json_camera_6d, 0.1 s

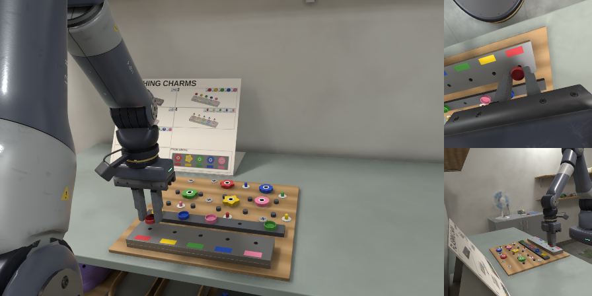R -148 138 650, 5 93 36, -97 -5 26, 25. Base. Camera 417, -5 -93 -36
{"arm": {"position": [-0.148, 0.138, 0.650], "rotation": [-0.256, 0.364, -0.896, -0.965, -0.050, 0.256], "gripper": 0.025}, "base": [0.000, 0.000, 0.000]}

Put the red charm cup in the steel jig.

{"arm": {"position": [-0.152, 0.143, 0.652], "rotation": [-0.256, 0.363, -0.896, -0.966, -0.053, 0.254], "gripper": 0.021}, "base": [0.000, 0.000, 0.000]}
